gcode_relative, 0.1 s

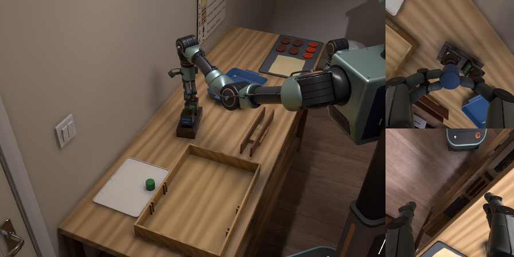R 536 -195 121, 0 0 -100, 0 100 0, 126, tips 0 -75 146, 12 74 147, -12 74 147. L 617 456 202, -2 0 -100, 100 -6 -2, 26, tips 0 24 129, 12 -20 131, -12 -19 130. Base. Camera -805 935 1229, 73 -26 -63, -33 -94 0

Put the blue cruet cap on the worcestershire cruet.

T2 G91 G1 X-0.2 Y0.5 Z-8.7 A0.0 B0.0 C0.0 S11.4
